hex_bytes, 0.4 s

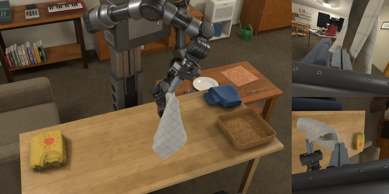R 114 786 989, -50 82 -29, -71 -57 -41, 2. L 146 1005 1026, 27 -17 -95, -96 0 -27, 2. Base. Camera 2037, 0 64 77, 100 0 0

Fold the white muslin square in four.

7F87B98267F3891722FFF83377A7B97977A9896FFF800800800
